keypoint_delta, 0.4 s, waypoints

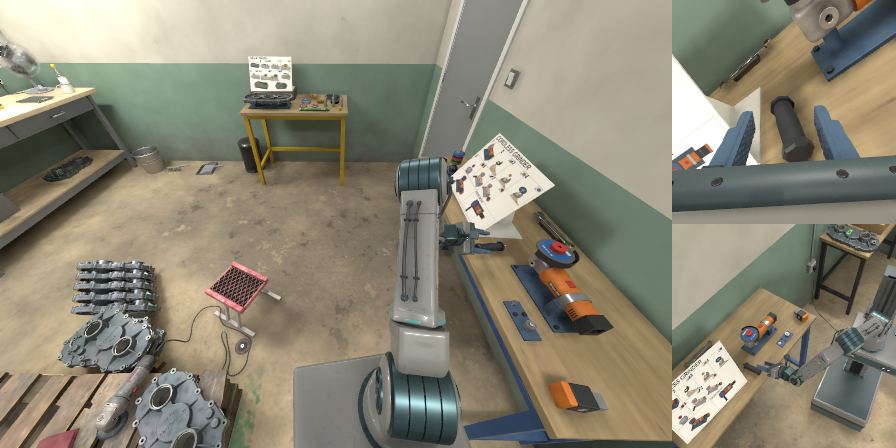R 542 626 545, 95 31 6, -12 55 -83, 56. Base. Camera 703, 0 70 72, 100 0 0

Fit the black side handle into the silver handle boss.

R466552514497476513523423491 B500500500
